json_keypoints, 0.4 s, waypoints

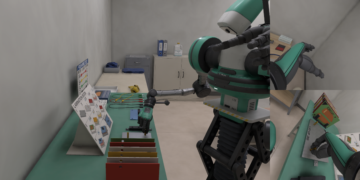R 284 -347 44, 15 -3 -99, 65 76 7, 1, tips 15 37 125, 24 52 126, 6 55 125, -10 41 59, -21 40 54. L 506 376 585, 93 -21 -29, -25 -97 -8, 96, tips 15 12 123, 21 -106 124, 4 -106 125, -13 -107 122, -28 -104 102. Base. Camera 912 710 623, -45 -85 -26, -89 46 2
{"right": {"points": [266.6, -343.5, 162.5, 277.2, -354.9, 43.1, 290.9, -338.8, 44.6], "thumb": [14.7, 37.1, 124.6], "index": [24.3, 51.6, 125.6], "middle": [6.3, 55.0, 125.4], "ring": [-9.9, 41.4, 59.0], "little": [-21.4, 40.3, 53.6]}, "left": {"points": [394.3, 401.2, 619.9, 492.1, 319.6, 580.4, 520.6, 431.6, 590.2], "thumb": [15.0, 12.0, 123.1], "index": [21.1, -105.6, 124.2], "middle": [4.0, -106.2, 125.3], "ring": [-12.6, -106.9, 121.5], "little": [-28.1, -104.4, 102.2]}, "base": [0.0, 0.0, 0.000]}

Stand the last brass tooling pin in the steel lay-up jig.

{"right": {"points": [266.7, -343.5, 162.6, 275.1, -357.5, 42.9, 293.2, -336.1, 45.0], "thumb": [14.6, 33.1, 124.7], "index": [24.4, 55.3, 125.6], "middle": [6.3, 59.2, 125.5], "ring": [-10.0, 41.8, 58.8], "little": [-21.0, 40.3, 53.7]}, "left": {"points": [394.6, 401.2, 619.8, 492.4, 319.6, 580.3, 521.0, 431.6, 590.1]}, "base": [0.1, 0.1, 0.000]}
